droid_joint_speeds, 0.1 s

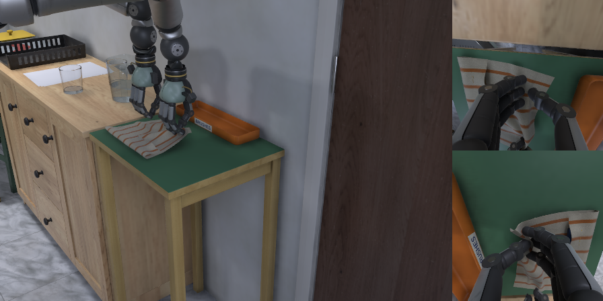R joints 96 9 -122 78 -60 12 -20, 574 -57 45, 0 1 -100, -100 -2 0, 0, tips 0 -4 142, 23 1 144, 0 12 148, -23 2 144. L joints 90 19 -110 81 -69 3 -26, 572 106 46, 0 -1 -100, 100 2 0, 4, tips 0 9 144, 23 -11 146, 0 -13 146, -23 -11 146. Torso joints 749. Base. Camera -82 -1157 589, 54 72 -44, 80 -60 0

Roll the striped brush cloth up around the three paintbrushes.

[-0.08, -0.13, -0.06, -0.36, 0.03, 0.13, -0.18, 1.00, 0.000, 0.011, -0.002, 0.000, -0.007, -0.009, 0.000, 0.000, 0.000, 0.000, -0.011, -0.003, -0.01, -0.06, -0.02, -0.18, 0.01, 0.06, -0.11, 0.71, 0.000, 0.011, -0.004, 0.000, 0.000, 0.000, 0.000, -0.012, -0.004, 0.000, 0.000, 0.000, 0.000, 0.000, 0.000, 0.00]
